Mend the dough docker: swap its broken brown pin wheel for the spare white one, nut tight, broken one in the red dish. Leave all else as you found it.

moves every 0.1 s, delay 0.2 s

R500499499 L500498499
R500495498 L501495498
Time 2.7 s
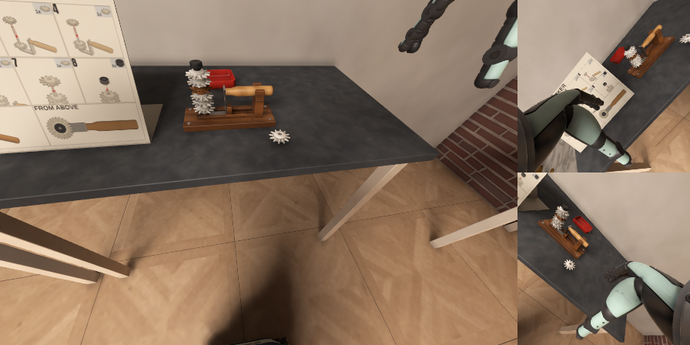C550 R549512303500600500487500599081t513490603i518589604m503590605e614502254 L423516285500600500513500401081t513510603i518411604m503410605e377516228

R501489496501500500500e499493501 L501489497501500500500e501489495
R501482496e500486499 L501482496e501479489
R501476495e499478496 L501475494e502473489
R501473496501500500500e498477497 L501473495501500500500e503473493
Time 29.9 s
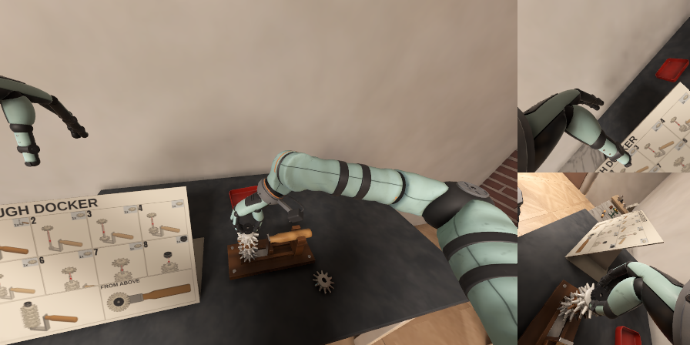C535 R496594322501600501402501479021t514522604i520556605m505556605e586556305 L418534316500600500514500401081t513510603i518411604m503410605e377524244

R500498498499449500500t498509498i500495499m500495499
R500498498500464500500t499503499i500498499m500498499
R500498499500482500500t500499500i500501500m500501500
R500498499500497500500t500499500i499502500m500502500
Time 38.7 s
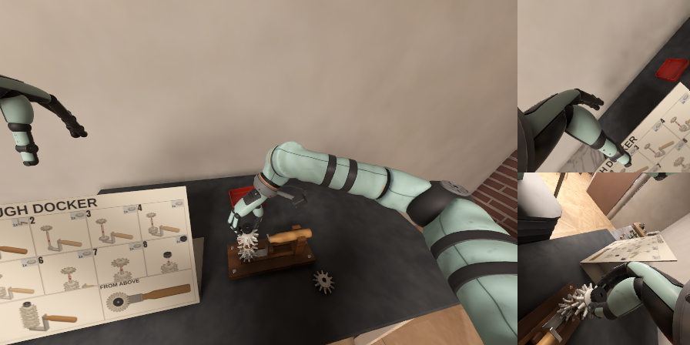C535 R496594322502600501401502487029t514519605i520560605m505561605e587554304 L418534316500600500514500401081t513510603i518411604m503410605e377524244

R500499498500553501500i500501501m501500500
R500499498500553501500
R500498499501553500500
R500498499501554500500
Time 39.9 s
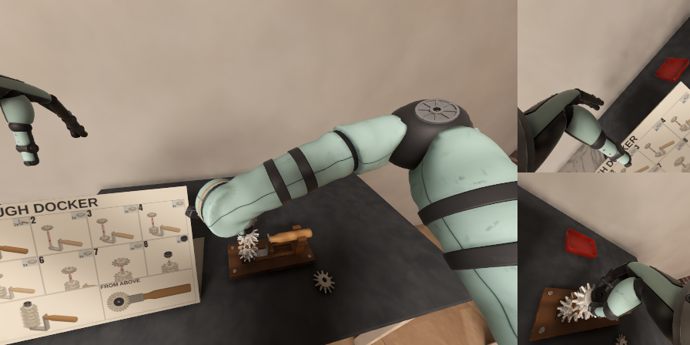C535 R496594322500600500546500589024t513521605i520556606m506557606e554521304 L418534316500600500514500401081t513510603i518411604m503410605e377524244

R502499499500472500500t501511497i499495498m499496498
R501499499500455500500t501514497i499494498m499495498
R501498499500448500500t500513497i499494498
R502498499500447501500i499493498m500494498
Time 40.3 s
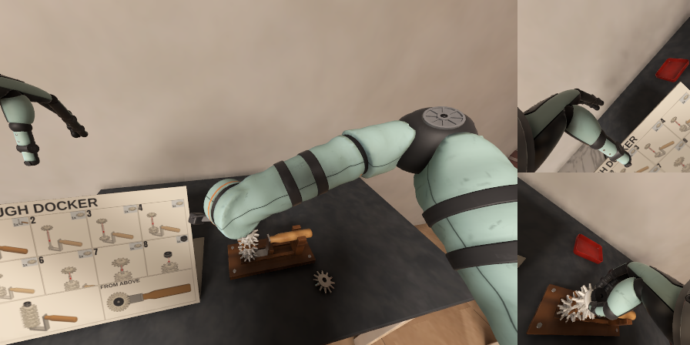C535 R495594321501600499507501600021t514522604i520555605m505557605e565528306 L418534316500600500514500401081t513510603i518411604m503410605e377524244

R502498499500446501500t499512497
R502498499500446501500
R502498500500447501500
R501498500500447501500
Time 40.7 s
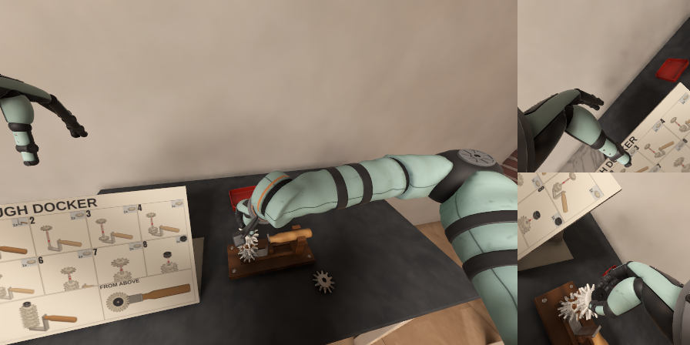C535 R495594321502600499432502573021t514523604i520555605m505557605e585542304 L418534316500600500514500401081t513510603i518411604m503410605e377524244

R501498500499447501500
R501498501499447502500
R500498500499447502500
R500498499499446501500
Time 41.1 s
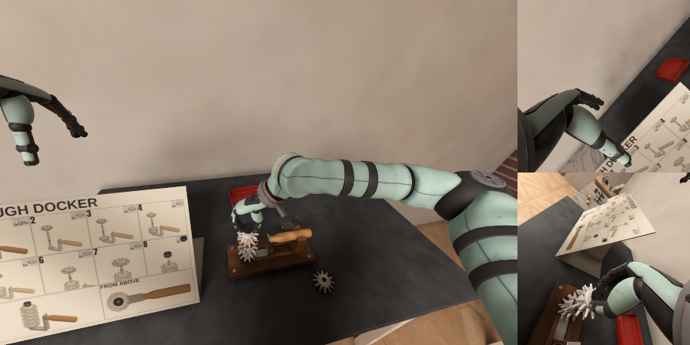C535 R496594321502600500400502501020t514523604i520555605m505557605e589551304 L418534316500600500514500401081t513510603i518411604m503410605e377524244

R500498499499446500500
R499498499500450501500t499509498i499495499m500496499
R499498498500465501500t499503500i500498500m500498500
R500498498500481500500t500499500i500501500m500501500
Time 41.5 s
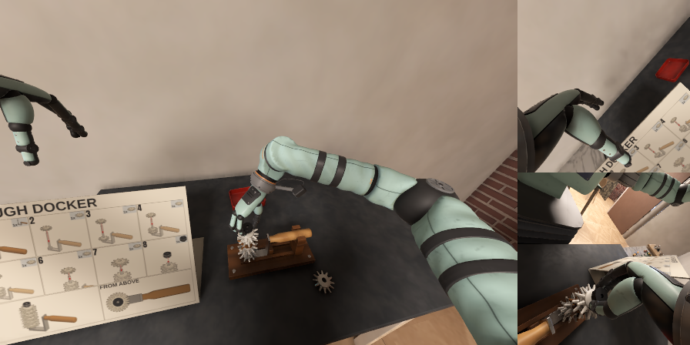C535 R496594322500600500430500428021t514522604i520555605m505557605e575556308 L418534316500600500514500401081t513510603i518411604m503410605e377524244

R500498498500491499500t500499500i500502500m500502500
Rt500499500i500502500m500503500
Rt499499500i500503500m500503500
Rt499498500i500503500
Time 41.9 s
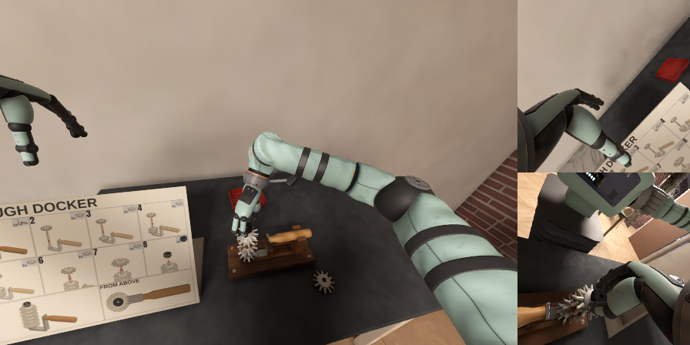C535 R495593321501600500444500417025t515520605i520557605m505558605e570556309 L418534316500600500514500401081t513510603i518411604m503410605e377524244

Rt499498499
R501498499500501500500
R501498500500505501500i500501500
R501498500500512501500i500501500
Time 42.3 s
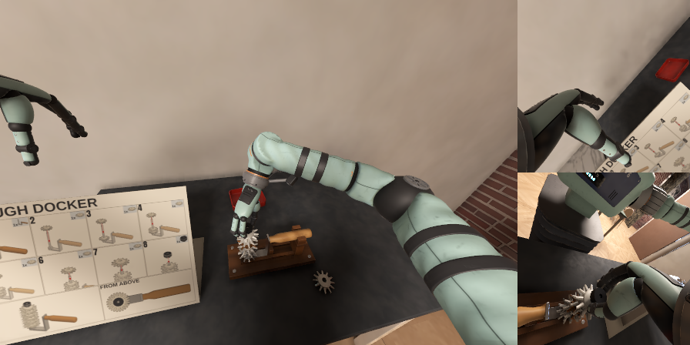C535 R495593321501600500444500417029t514518604i520560605m505560605e570556309 L418534316500600500514500401081t513510603i518411604m503410605e377524244

R502499499500529500500
R502499499500545500500t499500500m500501500
R502498499500552501500
R501498499500553501500
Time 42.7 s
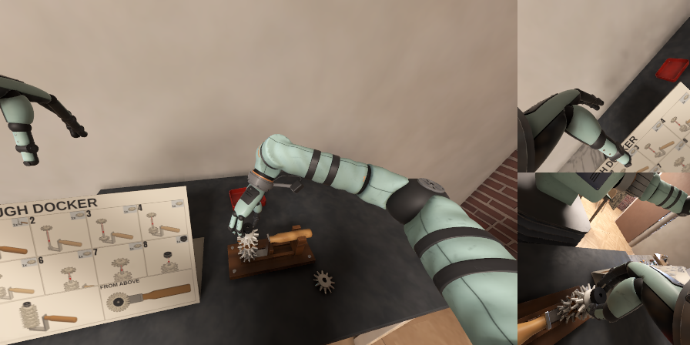C535 R495594322501600500414501448030t514517604i520561605m505561605e580556307 L418534316500600500514500401081t513510603i518411604m503410605e377524243

R501499499500553501500
R501498498500553501500
R500498498500553500500
R500498499500553500500
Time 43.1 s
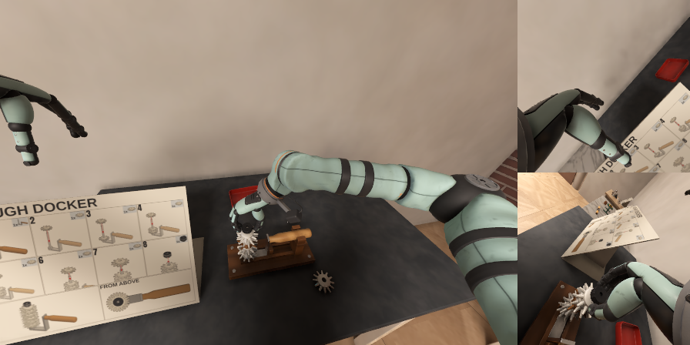C535 R496594322501600500404501528031t513517604i520561605m505561605e590547303 L418534316500600500514500401081t513510603i518411604m503410605e377524244

R500498499501553500500
R500498499501553500500
R500498499501553500500
R500498499501554499500
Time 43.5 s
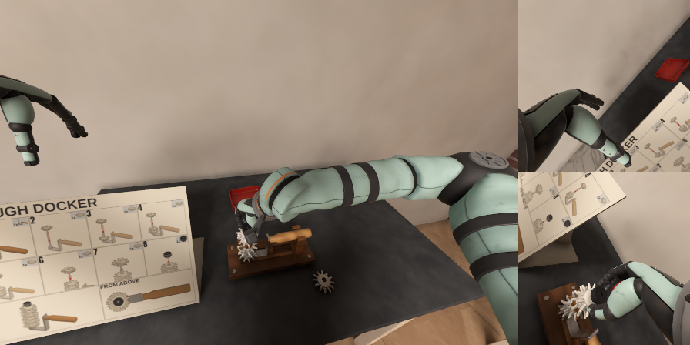C535 R495594322500600499454501589031t513517604i520561605m505561605e581537305 L418534316500600500514500401081t513510603i518411604m503410605e377524244

R500498500501554499500
R501497500501550498500t500502501i500497500m500497500
R501497499501535498500t500504501i500495500m500495500
R501497499501518499500t500504500i500495500
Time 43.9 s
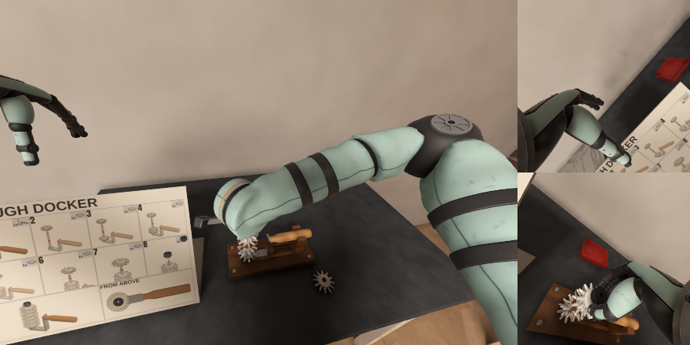C535 R496594322499600499532501595030t513518604i520560605m505561605e558523305 L418534316500600500514500401081t513510603i518411604m503410605e377524244

R502498499500503500500t500505500i500496500m500495500
R502499499500490500500t500504499i500498499m500499499
R502499499500472500500t500509498i499496499m500497499
R501499499500455500500t501514496i499494498m500496498
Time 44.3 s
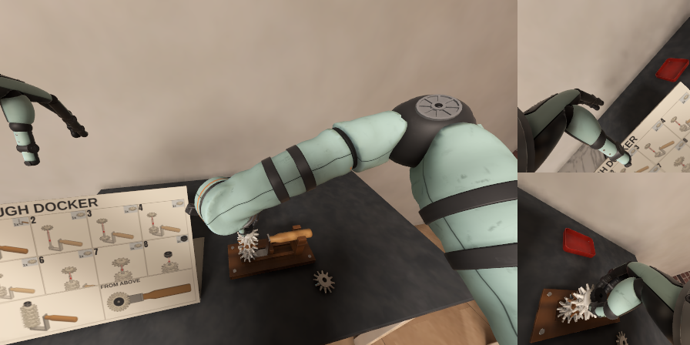C535 R496593322499600500540500592023t513521605i520556605m505556605e556521304 L418534316500600500514500401081t513510603i518411604m503410605e377524244

R501498499500448500500m500495498
R502498499500447501500t500513497i499493498m500494498
R502499499500446501500
R501498499501446501500
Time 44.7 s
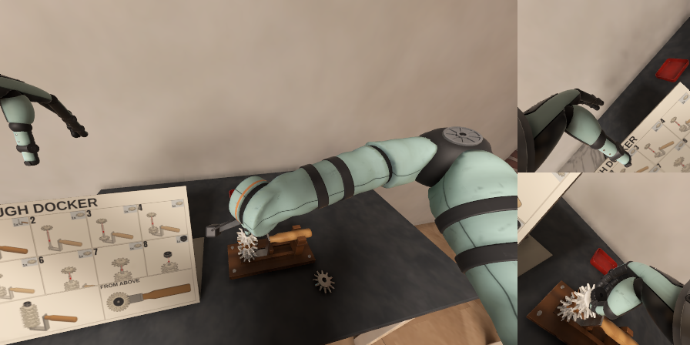C535 R495593321500600499467501595021t514523604i520556605m505556605e577535306 L418534316500600500514500401081t513510603i518411604m503410605e377524244

R501498500501447501500
R501498500500447501500
R501498500500447502500
R500498500500447502500
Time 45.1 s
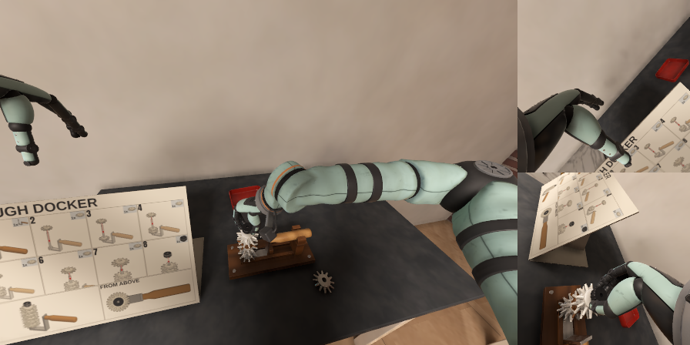C535 R496593321502600500409502540021t514523604i520556605m505556605e589545303 L418534316500600500514500401081t513510603i518411604m503410605e377524244

R500498500499446501500
R500498499499446501500
R500498499500447501500
R499498499500450501500t499509498i499495499m500495499
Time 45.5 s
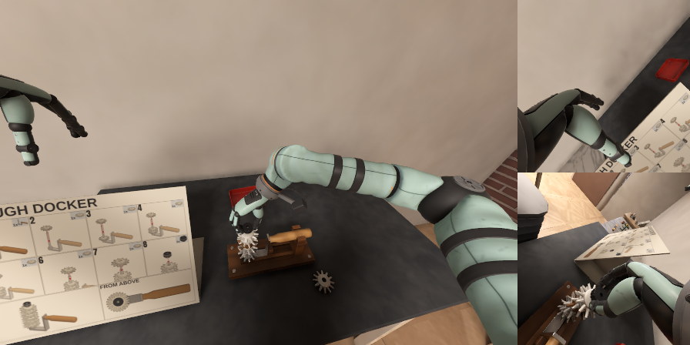C535 R496593322500600500408500460021t514523605i520556605m505556605e583554306 L418534316500600500514500401081t513510603i518411604m503410605e377524244

R499498499500464500500t500503500i500498500m500498500
R500498498500481500500t500499500i500501500m500501500
R501498498500496500500t500499500i500501500m500502500
R501498499500510500500t500499500i500502500m500502500
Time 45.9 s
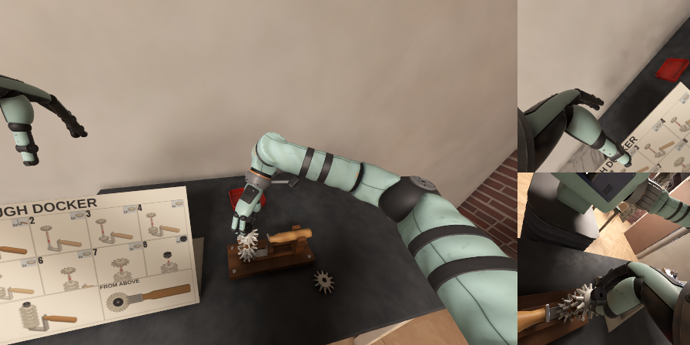C535 R496593322499600500442500419022t514521605i520557605m505557605e571556309 L418534316500600500514500401081t513510603i518411604m503410605e377524244

R501498499500529500500t500498500i500503500m500503500
R501499499500545499500t500497500i500503500
R502499499500552500500
R502499499500553501500
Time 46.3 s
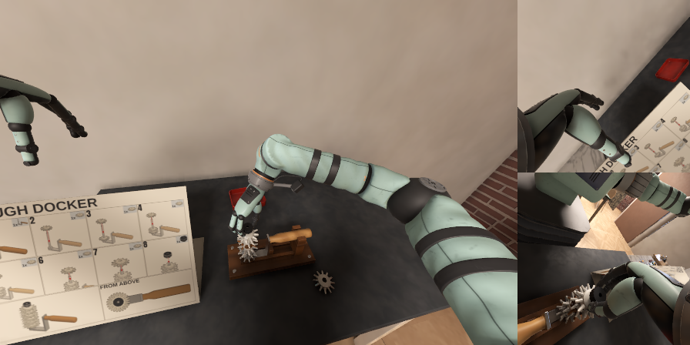C535 R495593322501600500414501449028t514519605i520560605m505560605e580555307 L418534316500600500514500401081t513510603i518411604m503410605e377524243

R501498498500553501500t499499500
R500498498500553501500
R500498498500553501500m501501500
R500498499500553500500
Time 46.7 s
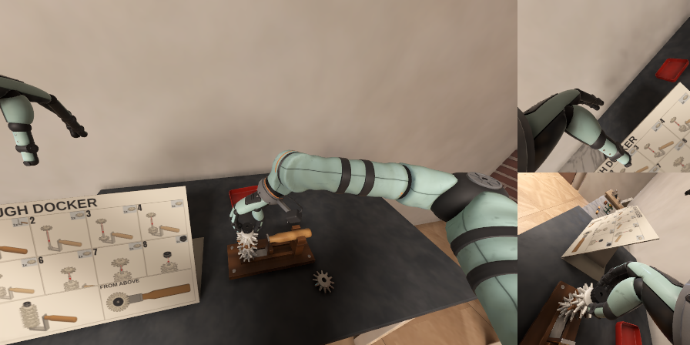C535 R495593322501600500404501528030t513518605i520560605m505560605e590546303 L418534316500600500514500401081t513510603i518411604m503410605e377524244

R500498499500553500500
R500498499501553500500
R500498499501554499500
R500498500501554499500
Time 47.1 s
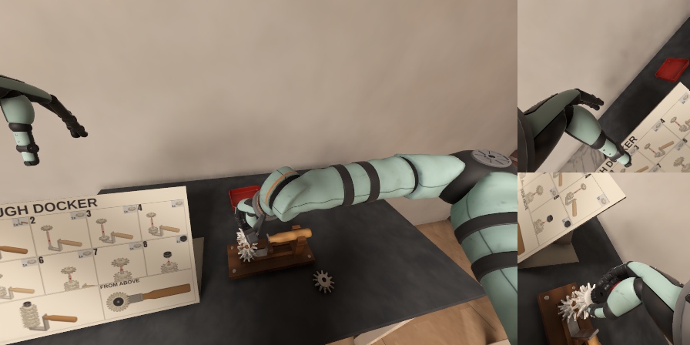C535 R495594321499600499454501589031t513517605i520560605m506561605e581536305 L418534316500600500514500401081t513510603i518411604m503410605e377524244

R500498500501553499500
R501497499501550499500t500505500i500497500m500497500
R501497499501536498500t500507500i500495500m500495500
R501497499501519498500i500495500m500495500
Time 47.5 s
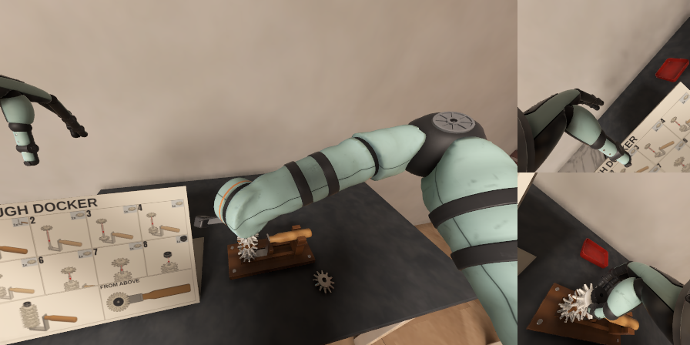C535 R495594322498600499532501595030t513518605i520560605m506561605e558522304 L418534316500600500514500401081t513510603i518411604m503410605e377524244

R502498499501503499500t500502499i500499500m500499500
R502498499500490500500t500507498i499498499m500498499
R502498499500471500500t501512496i499495498m499496498
R501499499500455500500t501514496i499493498m499494498
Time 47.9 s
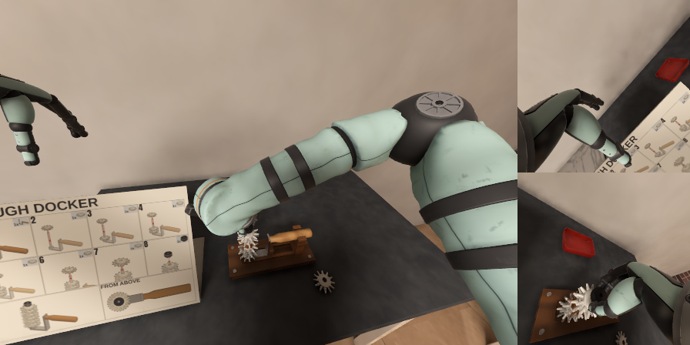C535 R496593322500600500540500592024t513521605i520558606m506558606e555520303 L418534316500600500514500401081t513510603i518411604m503410605e377524244

R501499499500448501500
R502498499500447501500i499492498m500494498
R502498499500446501500t500512497
R501498500500446501500
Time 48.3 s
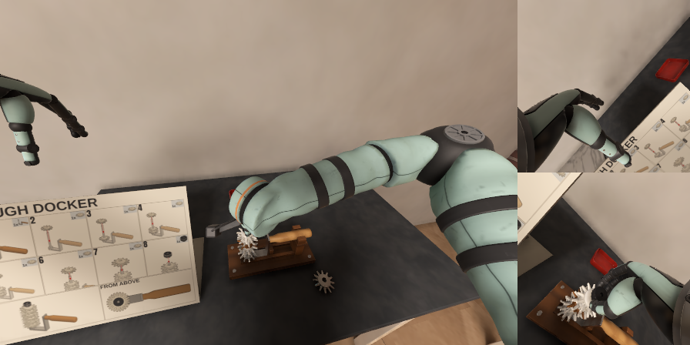C535 R495593321500600499467501594021t514524604i520557605m505557605e576534306 L418534316500600500514500401081t513510603i518411604m503410605e377524244

R501498500500447501500
R501498500500447502500
R500498500500446502500
R500498500500447501500
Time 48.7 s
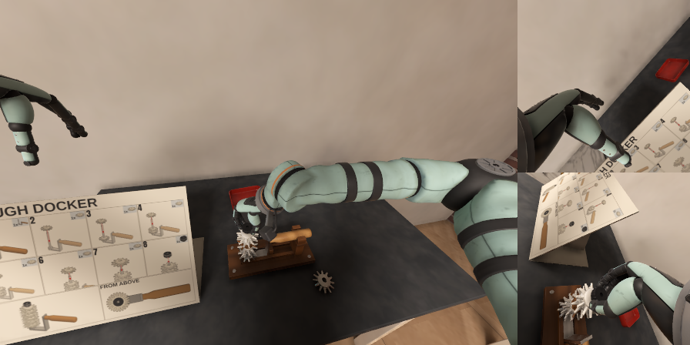C535 R496593321501600499408501540021t514523604i520557605m505557605e590544303 L418534316500600500514500401081t513510603i518411604m503410605e377524244

R500498500500447501500
R500498499499447501500
R500498499499447501500t498513496
R499498499500449501500t499509498i499495499m500496499
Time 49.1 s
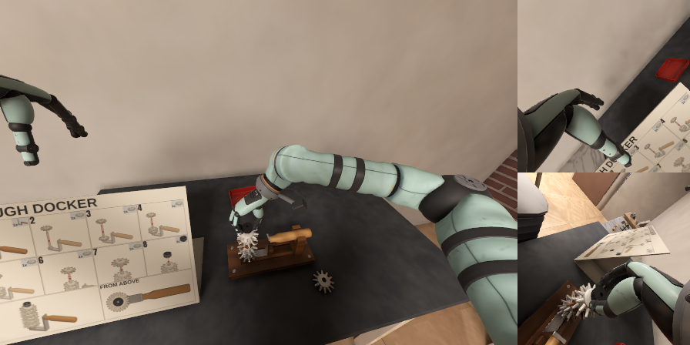C535 R496593322501600500408501461021t514523604i520557605m505557605e583553306 L418534316500600500514500401081t513510603i518411604m503410605e377524244

R499497498500464501500t500503500i500498500m500499500
R500497498500481500500t501499500i500501500m500501500
R500498498500492500500t500499500i500501500m500501500
Rt500499500i500502500m500502500
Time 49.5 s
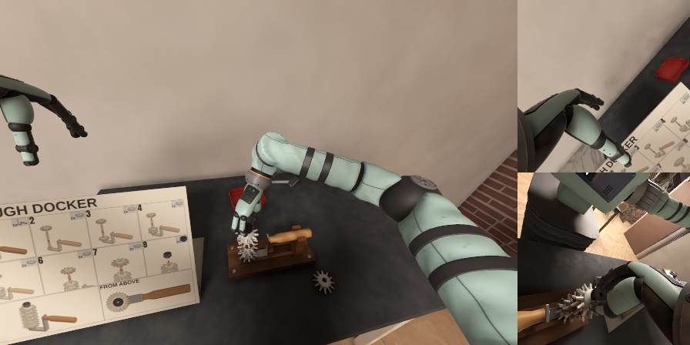C535 R496593321499600500442500419023t514522605i520557605m505557605e571555309 L418534316500600500514500401081t513510603i518411604m503410605e377524243

Rt499498500i500503500m500503500
hold
Rt499498500i500501500m500501500
hold
R501498499500504499500
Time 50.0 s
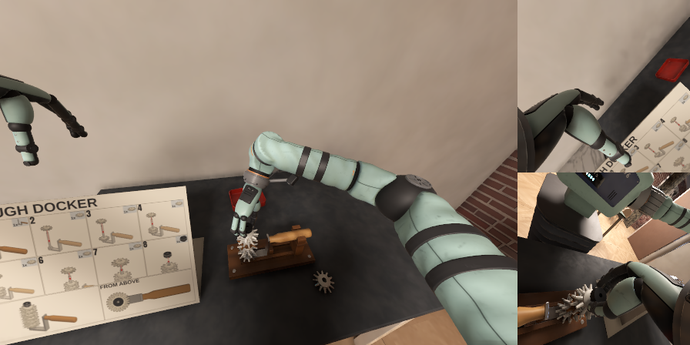C535 R495593322499600500444500417028t514519605i520560605m505560605e570555309 L418534316500600500514500401081t513510603i518411604m503410605e377524244

R502499499500511499500t499499500m500501500
R502499499501528500500i500501500
R502499499501545500500m501501500
R502498499500552500500e536489489
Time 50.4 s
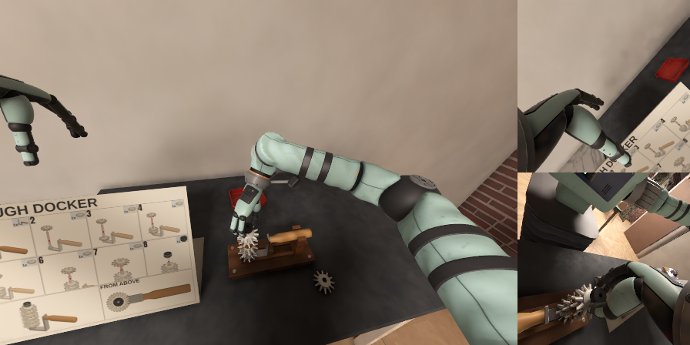C535 R496593321501600500427501432030t513518605i520560605m505561605e576555308 L418534316500600500514500401081t513510603i518411604m503410605e377524244

R502498499500553501500
R501498499500553501500
R500499498500553501500
R500499499501553500500
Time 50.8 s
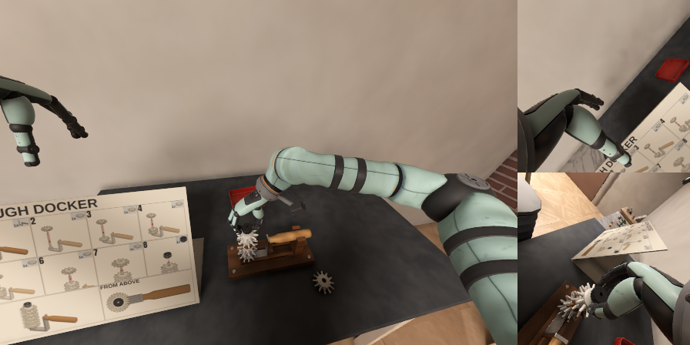C535 R495594322501600500400501506030t513518605i520561605m506561605e589548304 L418534316500600500514500401081t513510603i518411604m503410605e376524244

R500498499501553500500
R500498499501553501500
R501498499501553500500
R500497499501554499500
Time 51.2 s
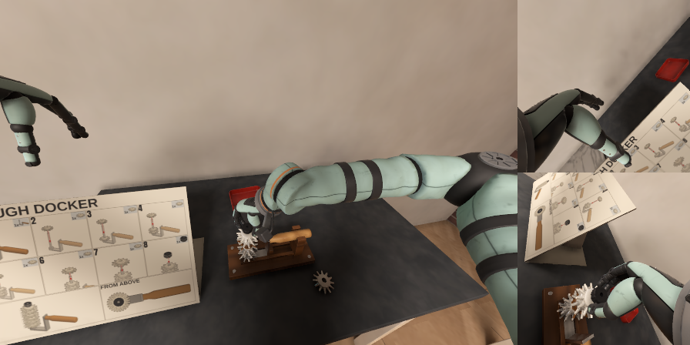C535 R495594322500600499436501577030t513518605i520561605m506561605e584537304 L418534317500600500514500401081t513510603i518411604m503410605e377524244

R500498500501554499500
R500498500502553499500
R501497499502551498500t500504500i500497500m500497500
R501497499501536498500t500506500i500495500m500495500
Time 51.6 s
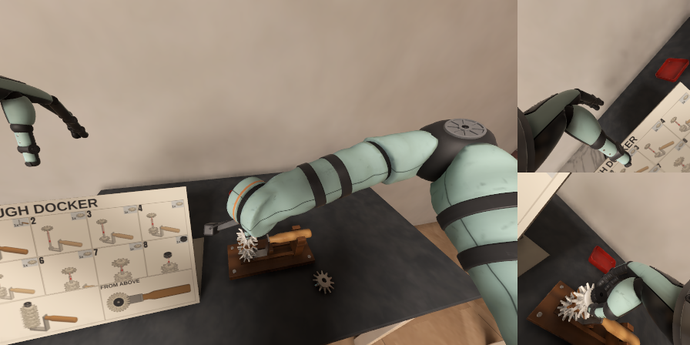C535 R495594322499600499513501599030t513518605i520561605m506561605e563524305 L418534316500600500514500401081t513510603i518411604m503410605e377524244

R501497499501518499500i500495500
R502498500501503500500t500502499i500499500m500499500
R502498500500490500500t501506498i499499499m500498499
R502499499500471500500t501512497i499496499m499496498
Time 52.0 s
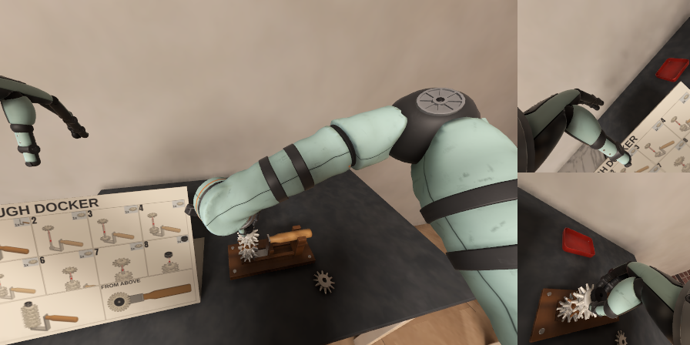C535 R496594322500600500545500590024t513521605i520557605m506558606e553518303 L418534317500600500514500401081t513510603i518411604m503410605e377524244

R501499499500455500500t501515496i499494499m499494498
R502498499500448500500t500513497i499494499
R502498499500446501500i499493498m500493498
R501499499500447501500t499512497
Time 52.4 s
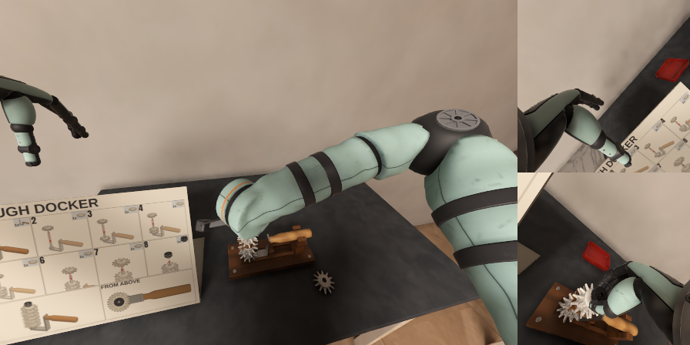C535 R495593322501600499486501599021t514524604i520557605m505558605e570529306 L418534316500600500514500401081t513510603i518411604m503410605e377524244

R501498499500447501500
R501498500500446501500t499513496m500494498
R501498500500446501500
R501498500500447501500
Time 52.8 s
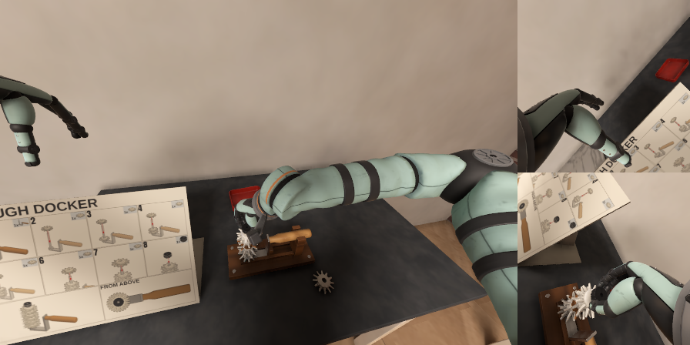C535 R495594321502600500418501557021t514523605i519557605m505557605e588541303 L418534316500600500514500401081t513510603i518411604m503410605e377524244

R501498500499447501500
R500498500499447501500
R499498500499446501500
R500498499499446501500
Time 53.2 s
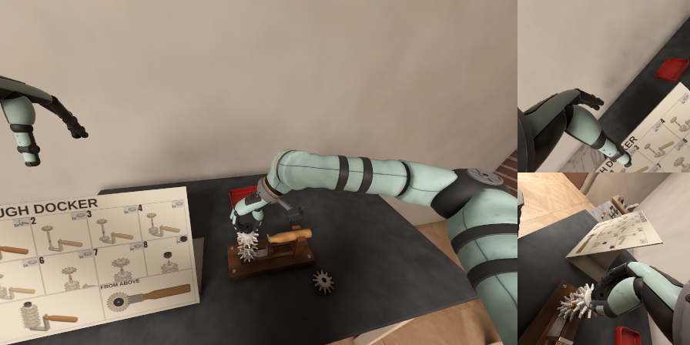C535 R496594322502600501402502480021t513523604i519557605m505557605e586550305 L418534316500600500514500401081t513510603i518411604m503410605e377524244

R500498498499450501500t499510497i500496499m500496498
R499497498500465500500t500503500i500499500m500498500
R499498498500482500500t500499500i500501500m500501500
R500498498500496500500t500499500i500501500m500501500
